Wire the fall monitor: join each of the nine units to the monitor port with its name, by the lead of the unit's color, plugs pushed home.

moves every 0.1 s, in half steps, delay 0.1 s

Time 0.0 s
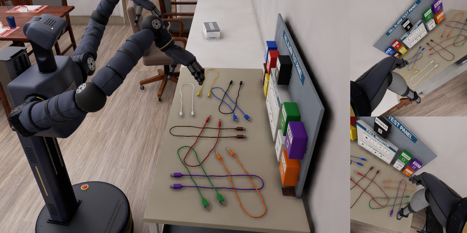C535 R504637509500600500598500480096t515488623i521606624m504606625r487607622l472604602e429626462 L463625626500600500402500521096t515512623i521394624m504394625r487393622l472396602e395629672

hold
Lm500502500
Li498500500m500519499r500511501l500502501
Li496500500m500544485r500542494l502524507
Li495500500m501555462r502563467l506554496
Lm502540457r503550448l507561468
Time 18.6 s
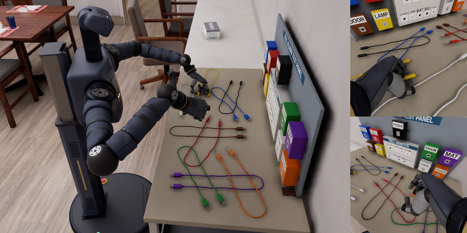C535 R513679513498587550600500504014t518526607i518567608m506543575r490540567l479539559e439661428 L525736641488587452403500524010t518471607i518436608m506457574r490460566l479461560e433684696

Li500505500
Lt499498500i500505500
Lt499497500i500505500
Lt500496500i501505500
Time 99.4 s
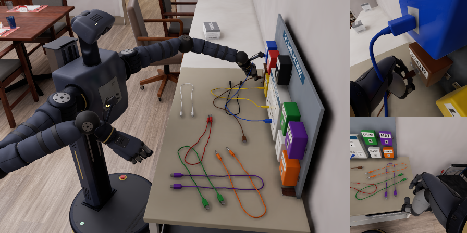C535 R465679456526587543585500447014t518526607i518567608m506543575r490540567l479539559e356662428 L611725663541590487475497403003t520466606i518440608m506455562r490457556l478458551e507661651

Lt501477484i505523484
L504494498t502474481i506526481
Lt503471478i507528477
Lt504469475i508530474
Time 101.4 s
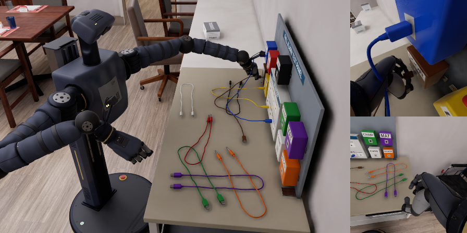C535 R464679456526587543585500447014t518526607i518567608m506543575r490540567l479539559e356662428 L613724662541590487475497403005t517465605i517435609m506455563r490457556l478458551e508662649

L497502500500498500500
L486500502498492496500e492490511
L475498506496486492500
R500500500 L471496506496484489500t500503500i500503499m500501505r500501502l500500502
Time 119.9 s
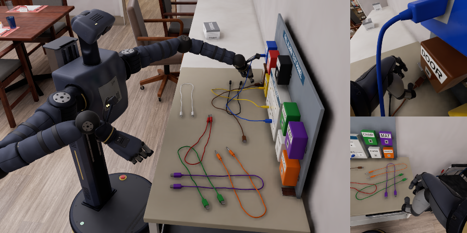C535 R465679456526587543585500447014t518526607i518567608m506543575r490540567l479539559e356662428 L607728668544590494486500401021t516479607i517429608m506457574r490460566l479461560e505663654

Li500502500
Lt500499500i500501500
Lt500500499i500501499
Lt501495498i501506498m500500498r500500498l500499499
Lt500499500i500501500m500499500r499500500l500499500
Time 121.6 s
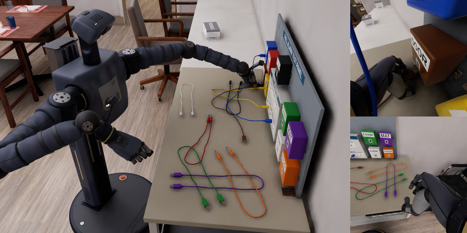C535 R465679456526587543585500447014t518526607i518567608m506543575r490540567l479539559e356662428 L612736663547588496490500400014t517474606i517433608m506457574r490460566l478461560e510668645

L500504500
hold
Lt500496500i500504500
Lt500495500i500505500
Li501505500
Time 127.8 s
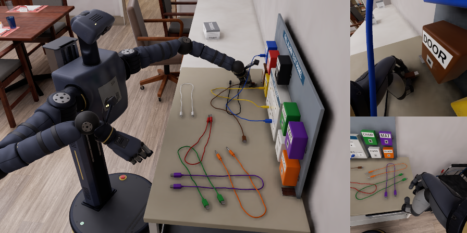C535 R464679456526586543585500447014t518526607i518567608m506543575r490540567l479539559e356662428 L604735665545589496490500400007t515468606i518438609m506455562r490457555l478458550e506664652

Lt501506501m500501506r500501504l500502506
Lt502503501i500497500r500502507
Lm500500506r500500505l500501510
Lt501499500m500500506r500500504l500500508
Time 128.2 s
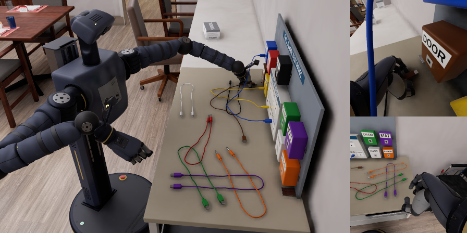C535 R464679456527586543585500447014t518526607i518567608m506543575r490540567l479539559e356662428 L604735664545589496490500400016t516475607i517432608m506456567r490458560l479461554e506664652

Lm500501505r500500502l500500507
L500500503r500500502l500500502
Lr500501501l500500499
L500498500m500500501r500501501
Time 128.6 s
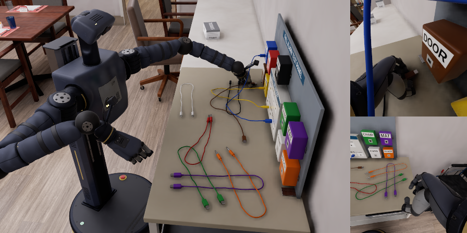C535 R464679456526587543585500447014t518526607i518567608m506543575r490540567l479539559e356662428 L604736664545589495490500400015t517474606i518433608m506457573r490458564l478461563e506665652

Lr500501501l501500498
hold
Lr500500501
Lr500500501l500500499
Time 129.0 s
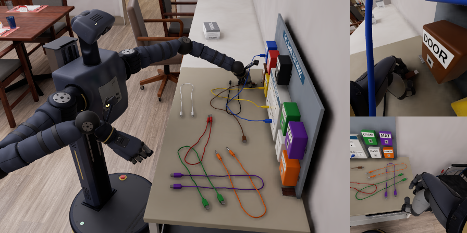C535 R465679456526587543585500447014t518526607i518567608m506543575r490540567l479539559e356662428 L604736665545589495490500400014t517474607i518432608m506457574r490460565l479461560e506664652

hold
hold
hold
hold
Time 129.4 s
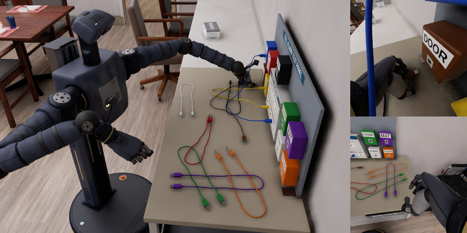C535 R465679456526587543585500447014t518526607i518567608m506543575r490540567l479539559e356662428 L604736665545589495490500400014t517474607i518432608m506457574r490460566l479461560e506664652

L499500502500490497500
L499500502500482493500
L498500499500480490500
L497498500502480491500
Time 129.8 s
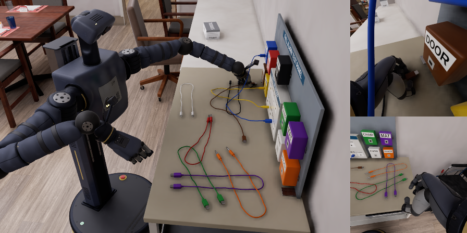C535 R465679456526587543585500447014t518526607i518567608m506543575r490540567l479539559e356662428 L604736665548588498497500400014t517474607i518432608m506457574r490460566l479461560e506665651

L497500500501488496500
L500504500
hold
hold
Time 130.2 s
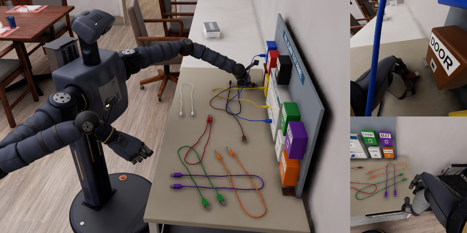C535 R465679456526587543585500447014t518526607i518567608m506543575r490540567l479539559e356662428 L604736665551586503506500400014t517474607i518432608m506457574r490460566l479461560e507665650

Lt500496500i500504500
Lt500495500i500505500
Li500505500
Li501505500
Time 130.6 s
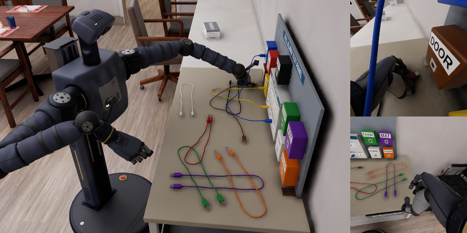C535 R465679456526587543585500447014t518526607i518567608m506543575r490540567l479539559e356662428 L604736665551586503506500400010t517471607i518435608m506457574r490460566l479461560e507666650

Li501505500
Li500503500
Lt501488494i502513493m500500498r500500499l500500499
Lt503475485i505523483m500500497r500500497l501500497
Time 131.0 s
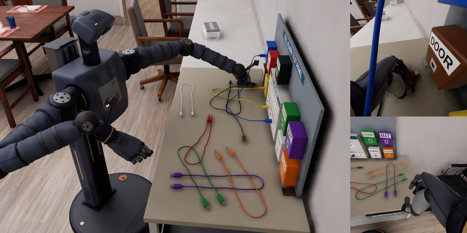C535 R464679456526587543585500447014t518526607i518567608m506543575r490540567l479539559e356662428 L604736665551586503506500400006t518469607i518440609m506457574r490460566l479461560e507666650

L500500500t503476486m500500497
L500494500t502480489i504520487m500500497r500500497l501499497
L500488500t502483491i504517490m500500497r500500497l501500497
L500478500500506500500i503518489m500500497l500500498
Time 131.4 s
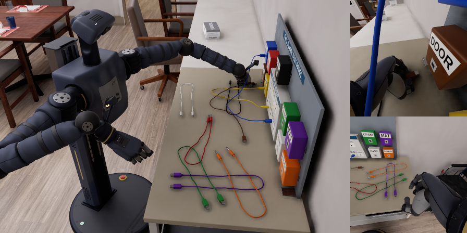C535 R465679456526587543585500447014t518526607i518567608m506543575r490540567l479539559e356662428 L604735665551586503506500400004t518468607i518440609m506457571r490460563l479461557e507665650

L501470498499512502500m500500497r500500497l500500498
L503462500499516504500
L506460499501520506500m500500497r500499497l500499498
L506466499501518506500
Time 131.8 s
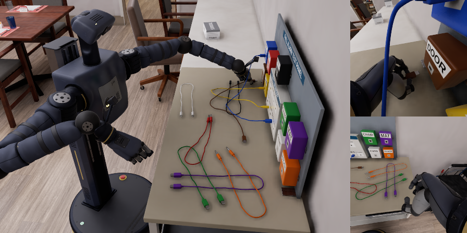C535 R465679456526587543585500447014t518526607i518567608m506543575r490540567l479539559e356662428 L604729665550587499498500400004t518467607i519440609m506457567r490460560l479461554e505663653

L505472496500514503500m500500497r500499498l500499498
L502482497499508502500
L501490498499504502500
Lm500499499r499499499l500499499
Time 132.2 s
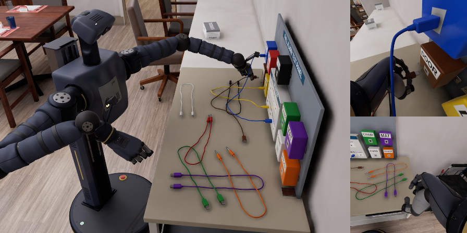C535 R465679456526587543585500447014t518526607i518567608m506543575r490540567l479539559e356662428 L605723664547588494488500401004t518467607i519440609m506456564r490459557l478459552e503661656

hold
hold
L508500499501502498500
L515500496501504496500
L518500496502504494500
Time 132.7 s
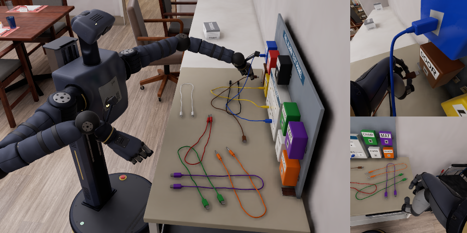C535 R465679456526587543585500447014t518526607i518567608m506543575r490540567l479539559e356662428 L606723664547588494487500401005t518467607i519440609m506456563r490458556l478458551e503661656

L516500499501504496500
L514500498e507496488
L510500497e508494486
L508498499501500498500
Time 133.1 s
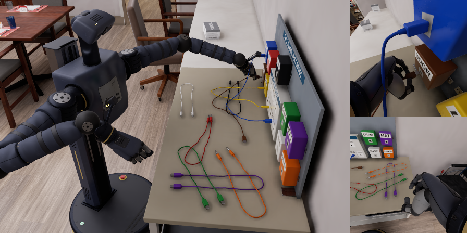C535 R465679456526587543585500447014t518526607i518567608m506543575r490540567l479539559e356662428 L610723663549587493484501401005t518467607i519440609m506456563r490458556l478458551e505661654

L507498500
L507500498
L506500499
L506498499t503482489i503519487m500499500r500499499
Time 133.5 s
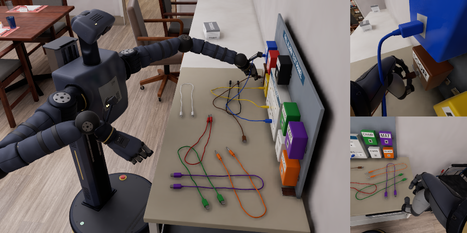C535 R465679456526587543585500447014t518526607i518567608m506543575r490540567l479539559e356662428 L611723663549587493484502401005t518467607i519440609m506456563r490458556l478458551e506661652

L507500498t504478486i504522484
L507500498t505475484i505525481
Lt506472481i507527478
Lt506470478i507529475
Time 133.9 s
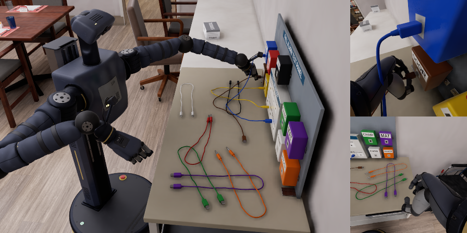C535 R464679456526587543585500447014t518526607i518567608m506543575r490540567l479539559e356662428 L612723663549587493484502401005t517467606i518440609m506455563r490457556l478458551e507661651

Lt507467474i509531471
hold
L510500497
L514500498t507469476
